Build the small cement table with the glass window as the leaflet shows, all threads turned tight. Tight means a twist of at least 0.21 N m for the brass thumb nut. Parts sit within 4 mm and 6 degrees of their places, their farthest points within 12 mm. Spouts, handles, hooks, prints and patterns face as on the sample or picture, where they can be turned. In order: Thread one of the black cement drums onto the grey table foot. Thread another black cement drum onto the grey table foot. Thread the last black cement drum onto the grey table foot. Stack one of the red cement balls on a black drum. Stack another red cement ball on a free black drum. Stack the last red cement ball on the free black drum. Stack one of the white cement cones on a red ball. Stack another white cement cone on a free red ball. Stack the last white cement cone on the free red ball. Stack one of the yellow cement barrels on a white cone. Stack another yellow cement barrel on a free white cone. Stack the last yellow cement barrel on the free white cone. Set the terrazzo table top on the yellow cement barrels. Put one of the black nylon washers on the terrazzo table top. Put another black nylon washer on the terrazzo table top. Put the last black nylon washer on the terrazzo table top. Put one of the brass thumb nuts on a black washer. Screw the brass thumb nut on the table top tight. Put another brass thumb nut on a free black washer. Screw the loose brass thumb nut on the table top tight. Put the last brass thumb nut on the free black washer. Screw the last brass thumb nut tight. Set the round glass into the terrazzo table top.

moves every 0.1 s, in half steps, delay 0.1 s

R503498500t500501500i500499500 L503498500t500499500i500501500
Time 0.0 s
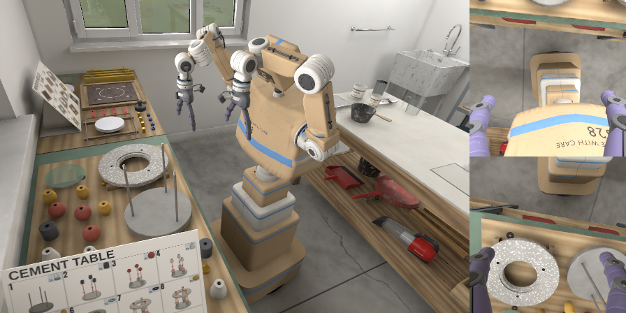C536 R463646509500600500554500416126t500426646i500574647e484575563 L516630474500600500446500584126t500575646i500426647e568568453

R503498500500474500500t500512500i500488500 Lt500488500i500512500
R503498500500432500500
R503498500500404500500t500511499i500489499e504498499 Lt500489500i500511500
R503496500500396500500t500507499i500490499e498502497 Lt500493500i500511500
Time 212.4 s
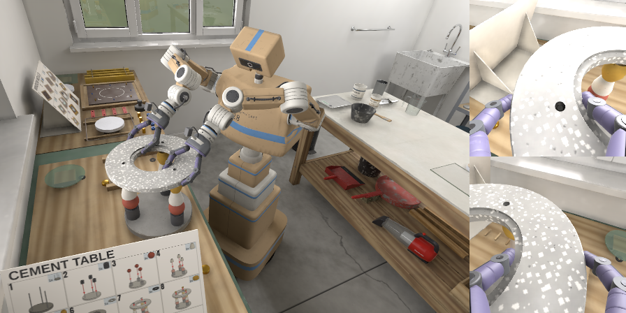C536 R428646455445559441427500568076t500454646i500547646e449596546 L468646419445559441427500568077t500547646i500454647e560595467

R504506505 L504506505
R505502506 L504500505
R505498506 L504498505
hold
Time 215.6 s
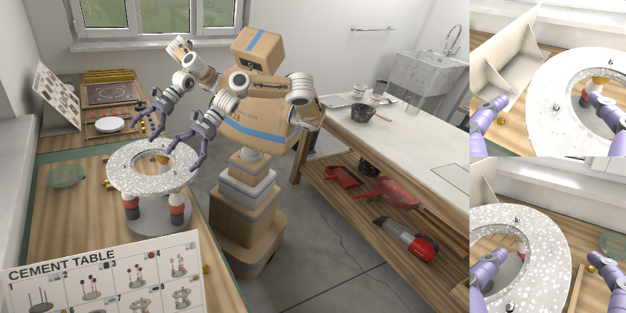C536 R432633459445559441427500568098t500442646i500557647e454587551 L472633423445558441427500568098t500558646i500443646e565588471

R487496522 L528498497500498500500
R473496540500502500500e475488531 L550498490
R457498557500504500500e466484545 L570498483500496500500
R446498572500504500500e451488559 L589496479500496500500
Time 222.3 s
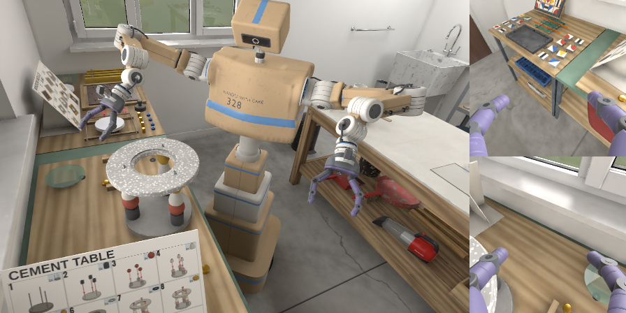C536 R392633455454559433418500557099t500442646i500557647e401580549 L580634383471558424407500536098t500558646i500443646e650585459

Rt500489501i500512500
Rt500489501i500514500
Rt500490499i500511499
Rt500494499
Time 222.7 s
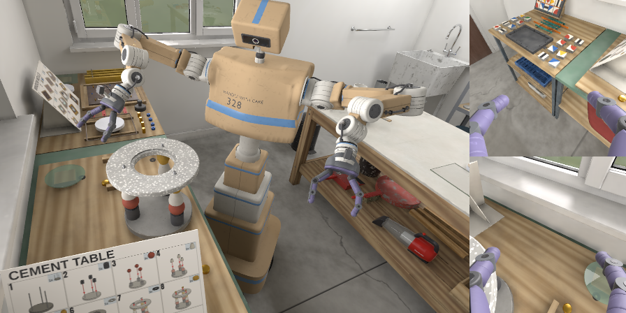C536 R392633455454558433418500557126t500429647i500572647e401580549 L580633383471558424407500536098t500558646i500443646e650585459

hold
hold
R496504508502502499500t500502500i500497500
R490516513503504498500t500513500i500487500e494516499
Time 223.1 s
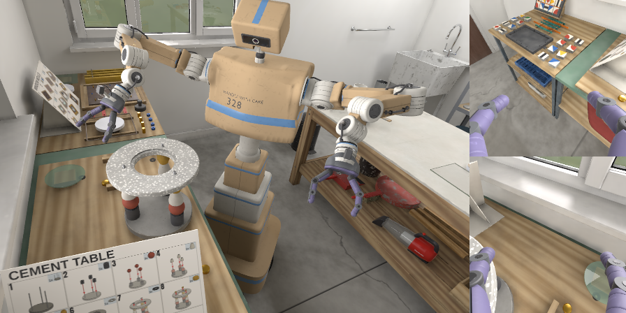C536 R392634455454559434418500557126t500426646i500574646e401580549 L580633383471558424407500536098t500558646i500443646e650585459

R478534521508508494500e490528500
R469552528511512492500t500511500i500489500
R462566536514518489500t500507500i500489500e489534496
R459574543516520485500t500505500i500488500
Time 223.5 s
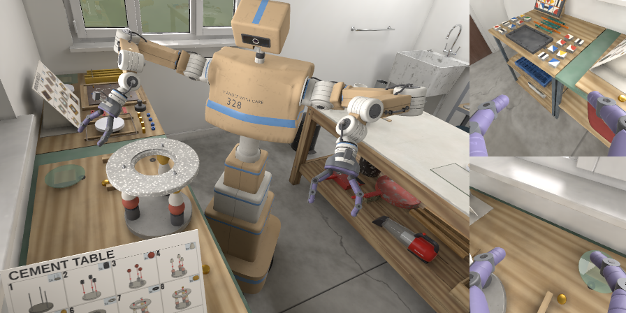C536 R386644460452566442423500564101t500441646i500559647e399586549 L580633383471558424407500536098t500558646i500443646e650585459

R457580547516522485500t500505500i500488500
R459580545515520484500t500505499i500488498
R461580544515520484500t500507500i500488493
R461578544514522485500t500508500i500488488
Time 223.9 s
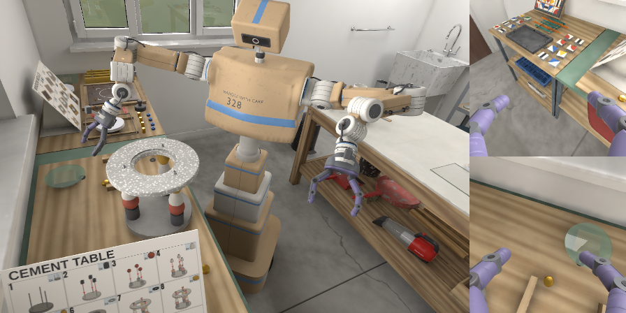C536 R377662470453578458434500575078t500448646i500543644e397592549 L580633383471558424407500536098t500558646i500443646e650585459

R461578544514522485500t500508499i500488486
R461580544512522483500t500508495i500489490
R462580543511522482500t500508492i500496495
R463580540511522482500t500509490i500497499e498536481
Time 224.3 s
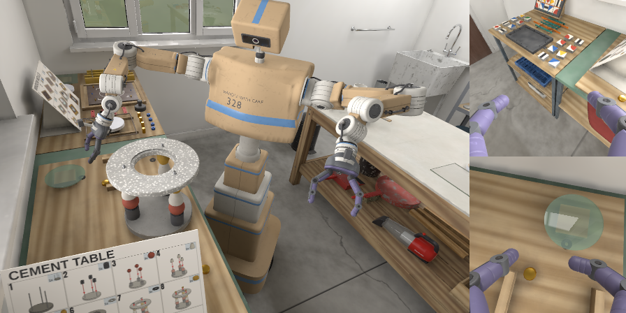C536 R368680479458587473447500585054t500459642i500529631e397598548 L580633383471558424407500536098t500558646i500443646e650585459

R466576535510520483500t500512489i500498500e499540478
R475566526506516485500t500510492
R485548516504512489500t500505500i500496499 L502498503
R493528508504506495500t500503503i500487495
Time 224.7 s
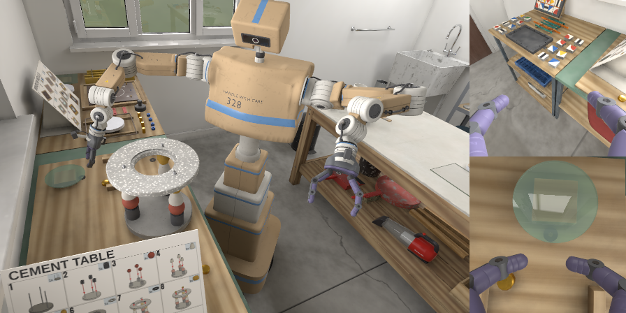C536 R363695485465592484458500591040t500471632i500527631e397605543 L580633383471558424407500536098t500558646i500443646e651585459

R500512503t500496501i500501500
Rt500499496i500503501
Rt500500496
Rt500502497i500503501
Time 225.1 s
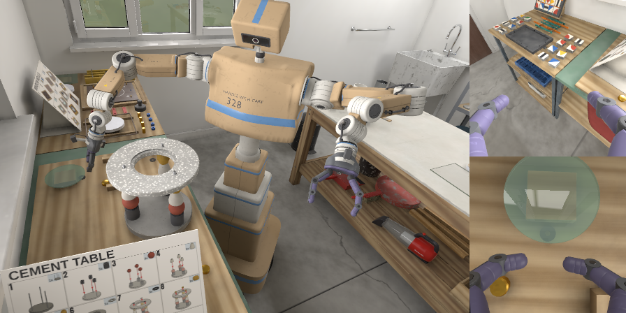C536 R362697485466593485458500591040t500470630i500527631e397605542 L580633383471558424407500536098t500558646i500443646e651585459

Rt500502499
hold
R500496500
hold
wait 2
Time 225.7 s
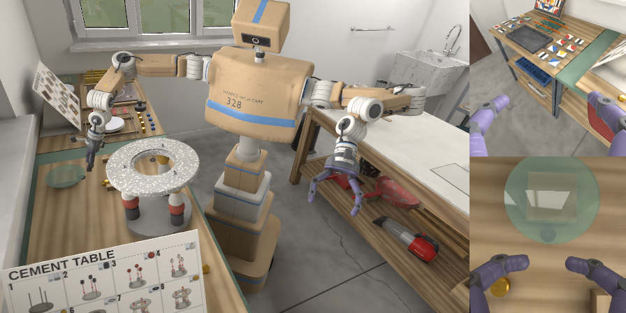C536 R362697485466593485458500591039t500472630i500527631e397605542 L580633383471558424407500536098t500558646i500443646e651585459

R500508500
R498520497
R498532497
R496538498
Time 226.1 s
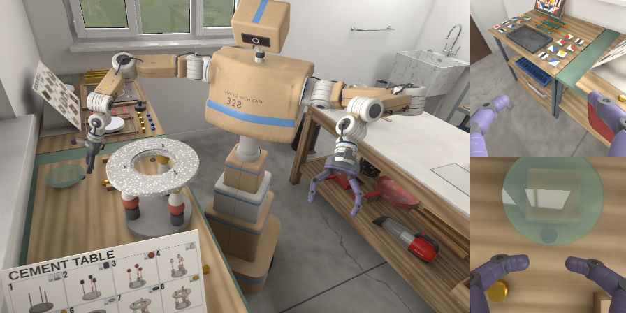C536 R361702484466593485458499591039t500472630i500527631e398607540 L580633383471558424407500536098t500558646i500443646e651585459

R494534499
R493524498
R490510497
R486502495
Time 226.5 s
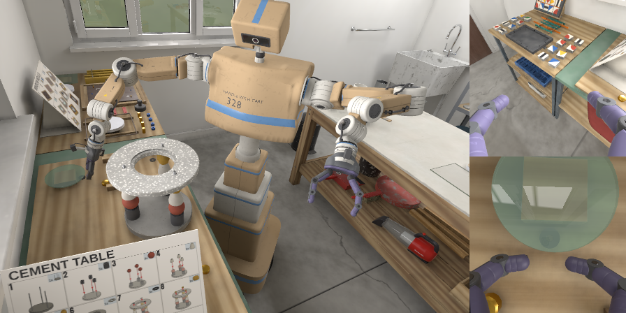C536 R360707483466593485458500591039t500472630i500527631e399611537 L580633383471558424407500536098t500558646i500443646e651585459

R482498496
R484496495
R482496493
R484496495
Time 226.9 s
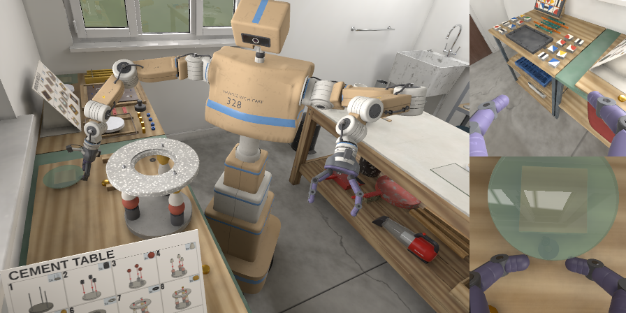C536 R355707481466593485458500591039t500472630i500527631e399612534 L580633383471558424407500536098t500558646i500443646e651585459

R490502497
R498508501
R502512503
R502512503
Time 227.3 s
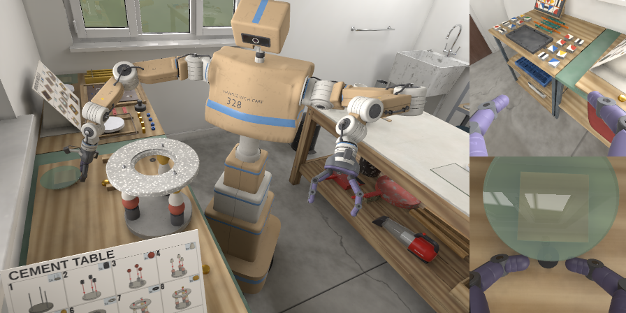C536 R355709481466593485458500591039t500472630i500527631e400613533 L580633383471558424407500536098t500558646i500443646e651585459

R501512502
R501510502
hold
hold
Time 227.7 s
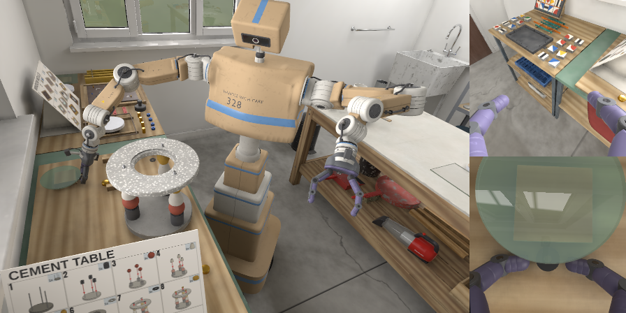C536 R354711481465593485458500591039t500472630i500527630e401615532 L580633383471558424407500536098t500558646i500443646e651585459

hold
Rt500505500i500495500
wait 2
Rt500503500i500495500
hold
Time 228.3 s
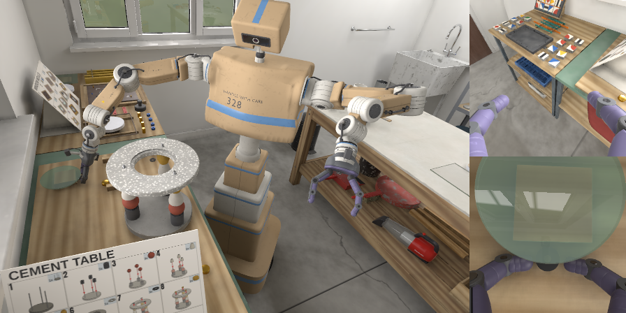C536 R354712481465593485458500591031t500476630i500524630e401615532 L580633383471558424407500536098t500558646i500443646e651585459

Rt500497500i500496500
Ri500496501
Ri500496501
Ri500496501
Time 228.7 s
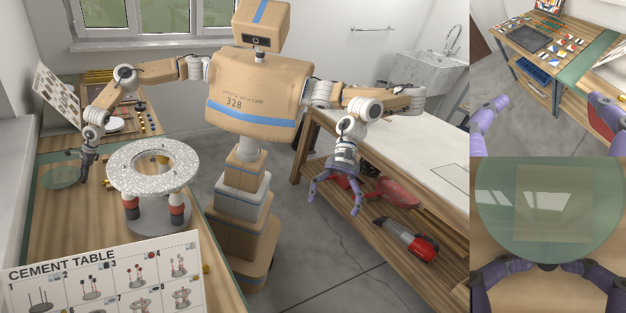C536 R354712481465593485459499591029t500475629i500521630e401615532 L580633383471558424407500536098t500558646i500443646e651585459

Ri500495501
hold
Ri500495500
Ri500495500
Ri500495500
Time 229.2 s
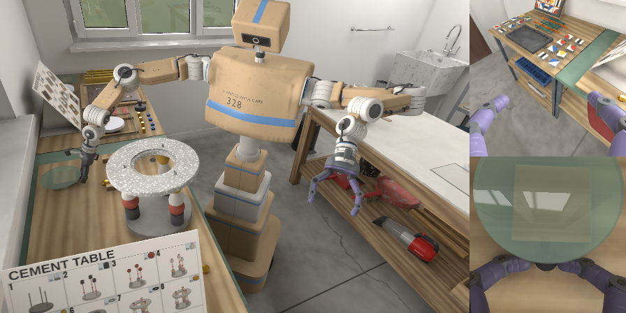C536 R354712481465593485459499591026t500474629i500516630e401615532 L580633383471558424407500536098t500558646i500443646e650585459

Ri500495501
hold
Ri500495500
Rt500502501i500499500
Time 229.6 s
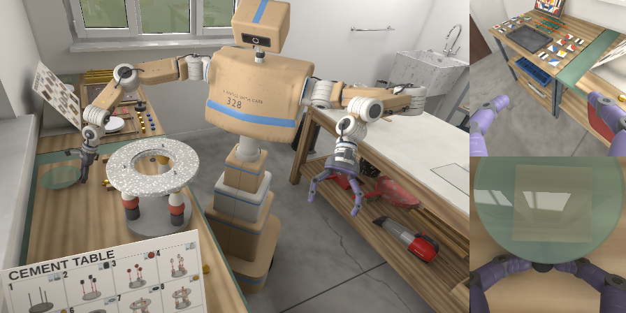C536 R354712481465593485459500591022t500474629i500512630e401615532 L580633383471558424407500536098t500558646i500443646e651585459

Rt500505500i500497499
Rt500506499i500495497
Rt500505499
hold
hold
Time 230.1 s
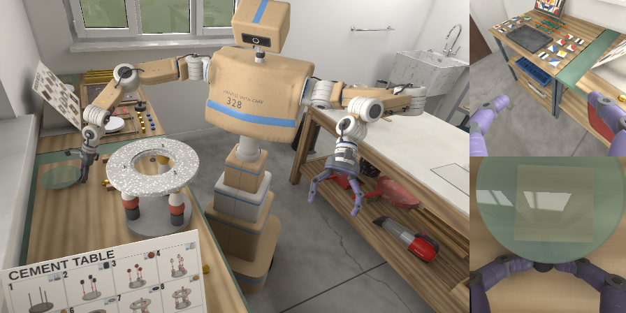C536 R355711481466593484458500591021t500476630i500514631e401615532 L580633383471558424407500536098t500558646i500443646e651585459

R505496504
R509492506
R516490508i500494498
R517488510t500503499i500495498
R517488510
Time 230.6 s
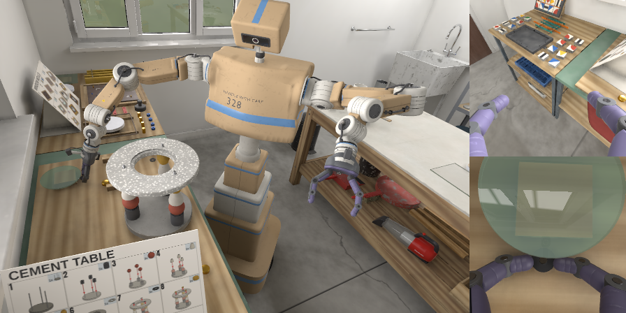C536 R357711482466593485458500591021t500476630i500514631e400613534 L580633383471558424407500536098t500558646i500443646e651585459

R516490508
hold
R505496504
hold
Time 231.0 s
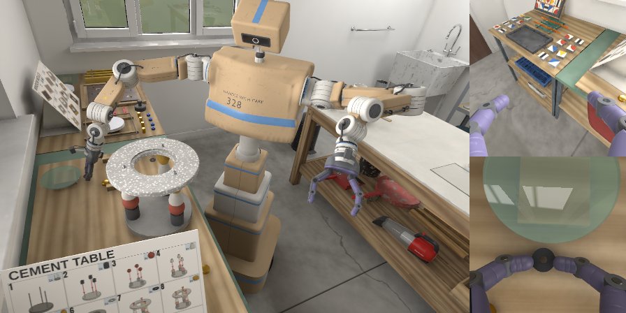C536 R359709483466593485458500591021t500476630i500514631e399612536 L580633383471558424407500536098t500558646i500443646e651585459

hold
R503490500
R503482500500498500500
R504478499500496500500
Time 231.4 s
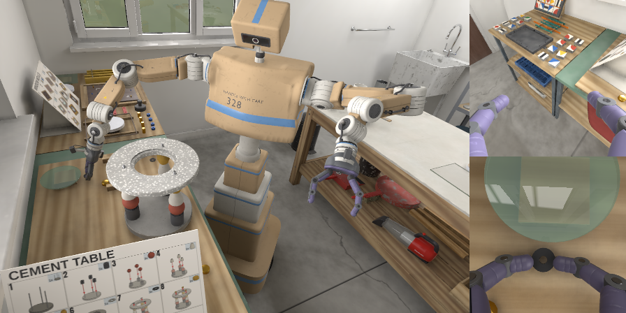C536 R359708483466593484458500591021t500476630i500514631e399611537 L580633383471558424407500536098t500558646i500443646e651585459

R506478498500494500500
R508474494500492500500
R513468490500490500500
R523448480499486498500
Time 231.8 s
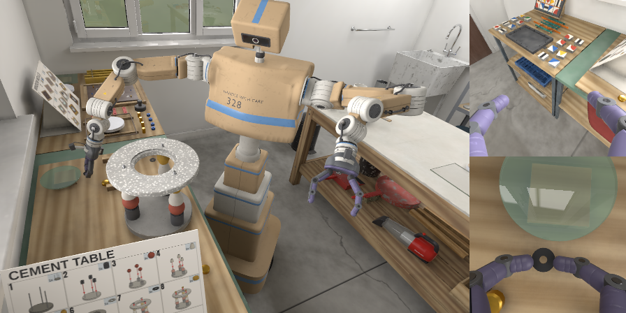C536 R361703481467593482453500588021t500476630i500514631e398609538 L580633383471558424407500536098t500558646i500443646e651585459

R531430472500480500500
R538416464500474500500
R545408459500472500500
R548408457500472500500e508452487
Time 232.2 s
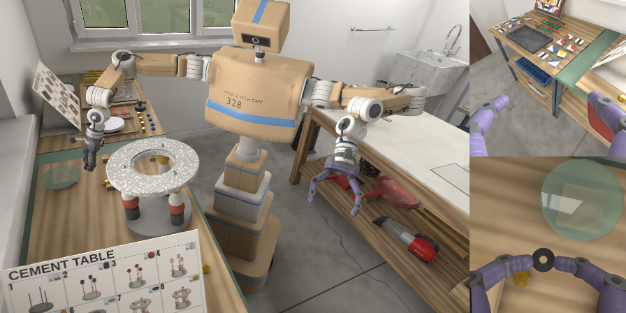C536 R368687474470593476438500579021t500476630i500514631e398601540 L580633383471558424407500536098t500558646i500443646e651585459

R550408453502472499500t500504498
R551406452502472499500i500494497
R553408453500472500500t500505498i500493497
R554410452500470500500
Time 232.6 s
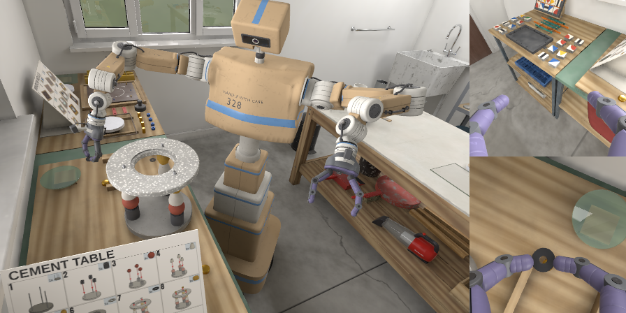C536 R379668463476593471423500564021t500476630i500514631e400591536 L580633383471558424407500536098t500558646i500443646e651585459

R556414451500470500500i500494497
R559416449500470500500t500504498i500496498
R563422448500470500500
R567428445502468499500e541450452
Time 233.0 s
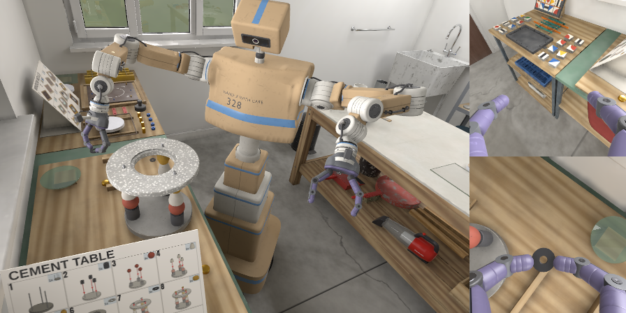C536 R391651452482592466411500546021t500476630i500514631e405583529 L580633383471558424407500536098t500558646i500443646e651585459

R571434442500466497500t500503499e547450450
R575446440499466498500i500495498
R577460440500468500500
R580474440498470501500
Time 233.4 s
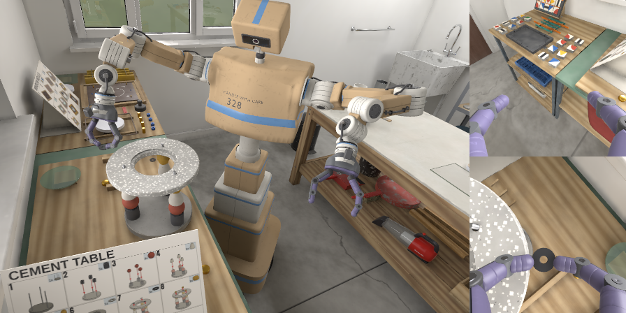C536 R409639437493593463402500520021t500476630i500514631e415574519 L580634383471558424407500536098t500558646i500443646e651585459

R575490447498476501500
R554500462499484498500
R533502478499492498500
R514500492
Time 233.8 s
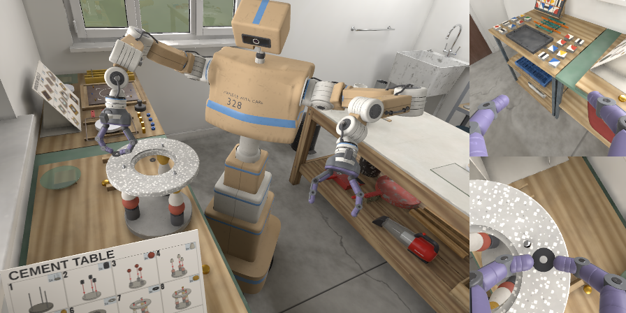C536 R420639430496593463401500510021t500476630i500514631e422574511 L581634383471558424407500536098t500558646i500443646e651585459

hold
hold
hold
hold
hold
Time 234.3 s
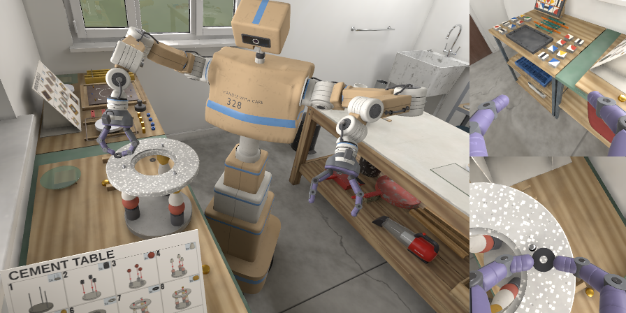C536 R420639429496593462400500510021t500476630i500514631e422574511 L581634383471558424407500536098t500558646i500443646e651585459

R499498506
R498498507
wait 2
R500498503
hold
R504500499
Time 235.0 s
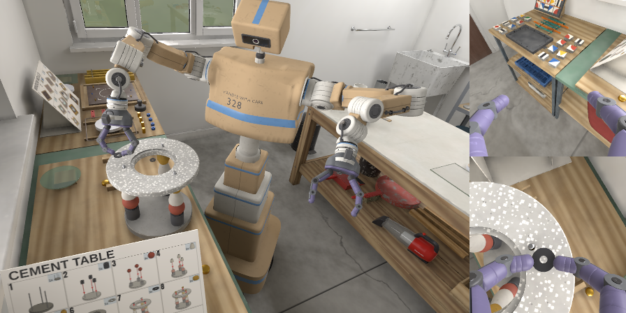C536 R420639430496593462401500510021t500476630i500514631e422574511 L581634383471558424407500536098t500558646i500443646e651585459

R512500493
R520506487
R522516483
R516520488
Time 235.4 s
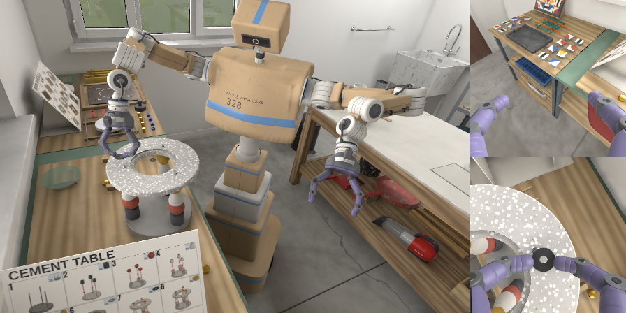C536 R423640427497593462400500510021t500476630i500514631e424575508 L581634383471558424407500536098t500558646i500443646e651585459

R508518497
R502516503
R498510504
R500508503
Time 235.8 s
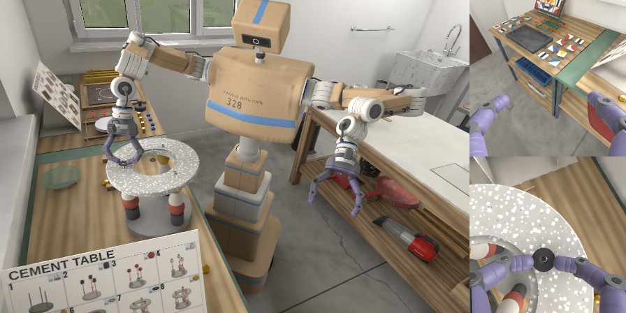C536 R424644426496593462401500510021t500476630i500514631e424577507 L581634383471558424407500536098t500558646i500443646e651585459

R500508503
R501510504
R499510506
R500508503
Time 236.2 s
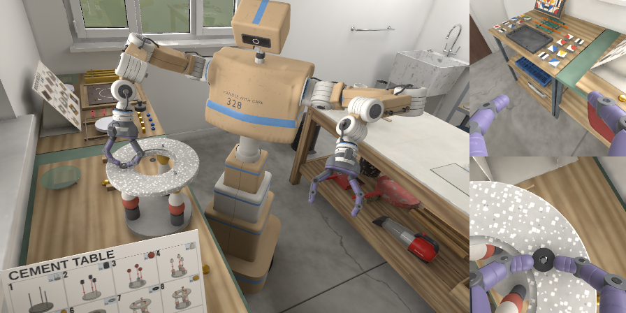C536 R424647426497593462401500510021t500476630i500514631e423578507 L581634383471558424407500536098t500558646i500443646e651585459

R500504503
R500502503
hold
hold
Rt500502499i500498499
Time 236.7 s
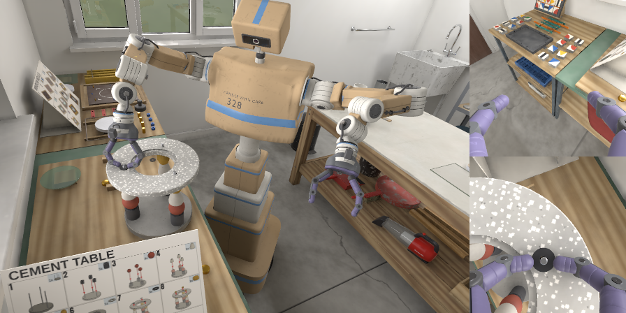C536 R424648426496592462401500510021t500476630i500514631e423578507 L581634383471558424407500536098t500558646i500443646e651585459

Rt500501500i500499500
Rt500498500i500502500
Rt500495500i500505500
Rt500490501i500514500
Rt500490502i500516500
Rt500492502i500515500
Rt500498501i500507500
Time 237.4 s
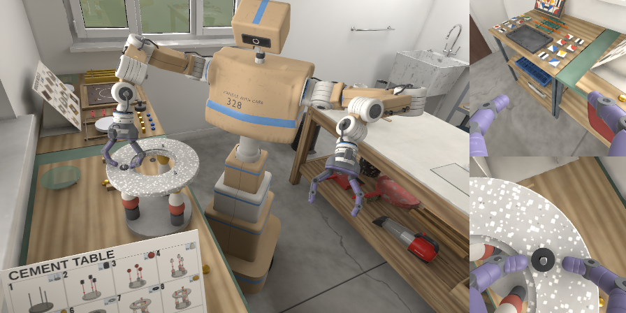C536 R424648426497593462400500510046t500466631i500528630e423578507 L581634383471558424407500536098t500558646i500443646e651585459

Rt500503499i500500501
Rt500505499
hold
Rt500503500
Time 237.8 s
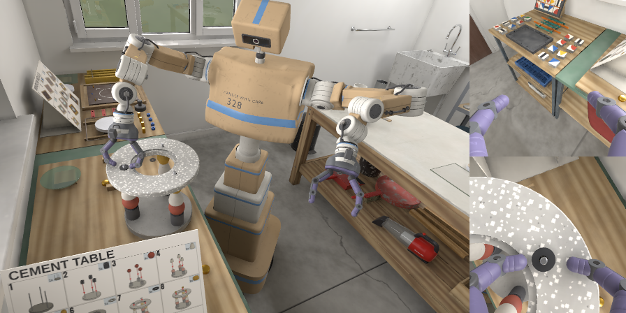C536 R424648426496592462400500510042t500470630i500528630e423578507 L581634383471558424407500536098t500558646i500443646e651585459

Rt500503500i500498500
Rt500505499i500495499
hold
Rt500503499i500495499
Ri500498500
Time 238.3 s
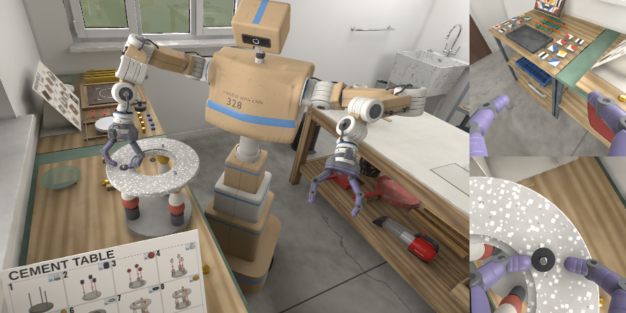C536 R424648426496593462401500510033t500474629i500524629e423578507 L581634383471558424407500536098t500558646i500443646e651585459

hold
hold
R500488507t500499501i500501501
R502476516503504500500t500498501i500502501
R505462536504514499500t500497501i500504501
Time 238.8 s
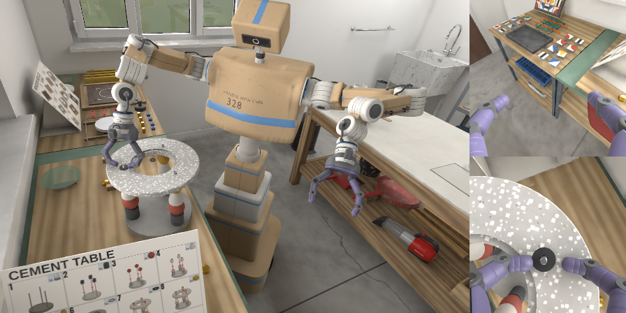C536 R424646427496593463401500511032t500475630i500524630e423577507 L581634383471558424407500536098t500558646i500443646e651585459

R511458559507520500500
R523470578512524499500t500498500e499460528
R531484592516526495500e504454532
R523490598515528494500e500456540
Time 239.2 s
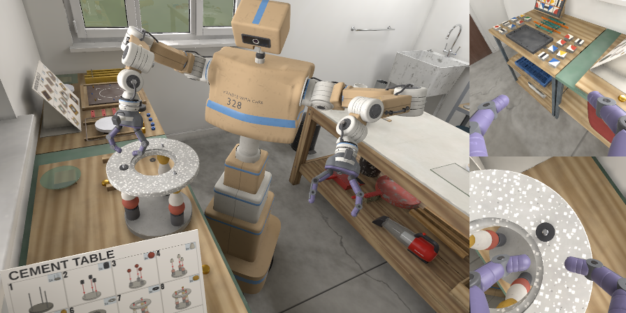C536 R428640439492595469403500525038t500472630i500527630e422569515 L581633383471558424407500536098t500558646i500443646e651585459

R511490602514532495500e493462548
R496484602509534496500e489464556
R486478602508534497500e485470564
R482476596505530496500e487472567
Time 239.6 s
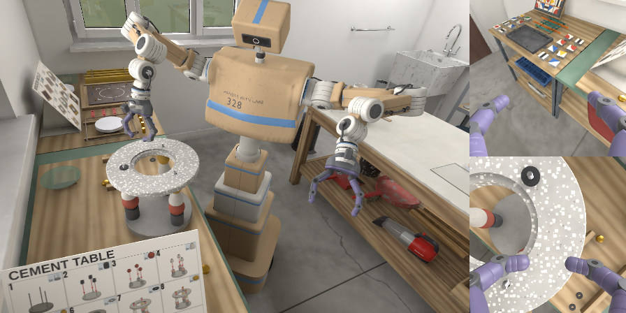C536 R429638459489597478411500546038t500472630i500527630e419561528 L581634383471558424407500536098t500558646i500443646e651585459

R481476582503522498500e490478560
R486482558504512499500
R490488537503506500500
hold
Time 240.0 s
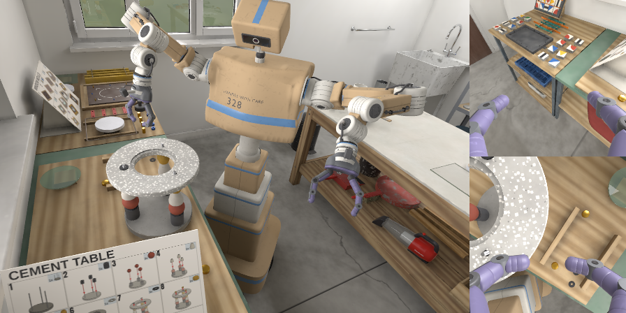C536 R426634474487597481418500557038t500472630i500527630e416559538 L581633384471558424407500536098t500558646i500443646e650585459

R498496507
R500498503
hold
hold
B502504494
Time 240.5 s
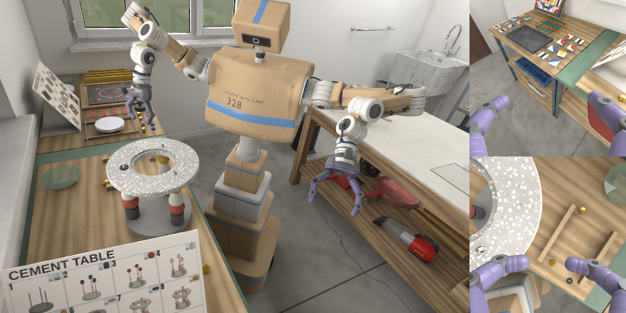C536 R425633475487597482419500558038t500472630i500527630e416559539 L581634383471558424407500536098t500558646i500443646e651585459

B505510484
B509516472
B513522462
B518529451
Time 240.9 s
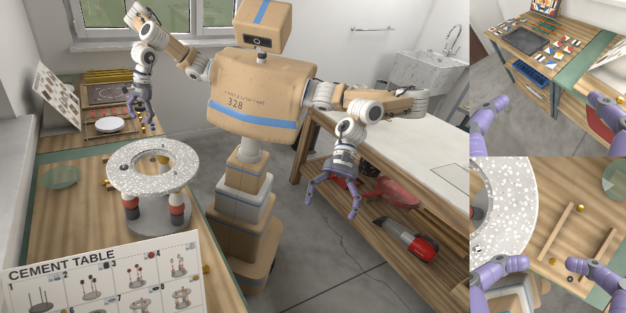C536 R425633478485597483423500564038t500472630i500527630e421559542 L573633375466558426409500542098t500558646i500443646e649585445

B521535441
B524539433
B526541428
B528544423
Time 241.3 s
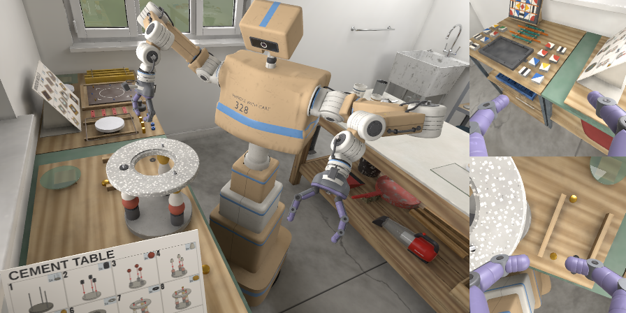C536 R427633484483597485434500576038t500472630i500527630e435559548 L556633358454558433418500557098t500558646i500443646e640585410

B528545421
B529546419
B529545421
B528545423
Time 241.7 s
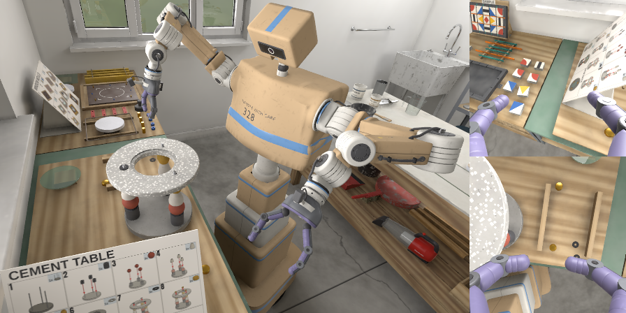C536 R430633492480597490454500589038t500472630i500527630e453559553 L527634340440558445433500574098t500558646i500443646e620585371

B526542427
B523537435
B521534441
B517528452
